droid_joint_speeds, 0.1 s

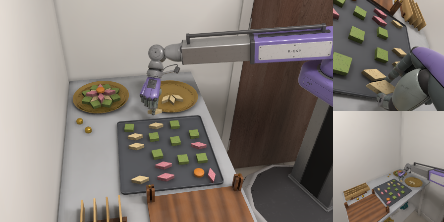R joints 37 81 242 38 -79 -91, 689 -334 884, 1 1 -100, 68 74 1, 4, tips 15 29 122, 16 64 122, 7 33 70, -8 29 64, -17 31 57. Torso joints 696. Camera 1209 662 1753, -40 -68 -61, -87 49 2

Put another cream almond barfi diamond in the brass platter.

[0.32, 0.00, 0.001, -0.01, -0.19, -0.25, 1.00, 0.000, 0.000, 0.000, 0.000, 0.000, 0.000, 0.000, 0.000, 0.000, 0.000, 0.000, 0.000, 0.000, 0.000, 0.000, 0.000]
